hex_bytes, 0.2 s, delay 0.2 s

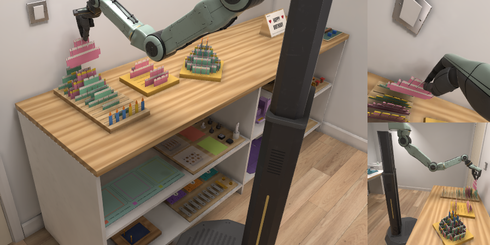R -415 653 1627, -8 99 10, -56 -13 82, 0, tips 20 48 148, 23 64 150, 8 54 76, -14 52 67. Base. Camera 914, 2 56 83, 100 -4 0

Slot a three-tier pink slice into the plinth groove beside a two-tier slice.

5B27947A27FF7DA819FFF800800800800800800800800800800800800800800800
